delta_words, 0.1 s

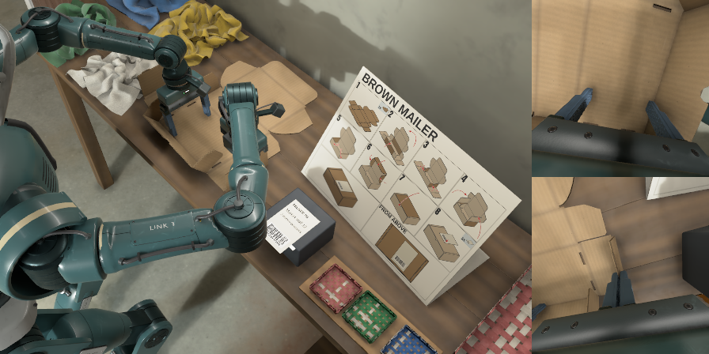R -48 1030 784, 2 100 0, 64 -2 -77, 2. L -196 1078 951, 11 98 -13, -77 0 -64, 94. Base. Camera 1094, 0 81 58, 100 0 0

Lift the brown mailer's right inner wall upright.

R left 2 up 4 away 4 tipnear 1 close 2 L down 16 tipaway 0 close 1 B500500500
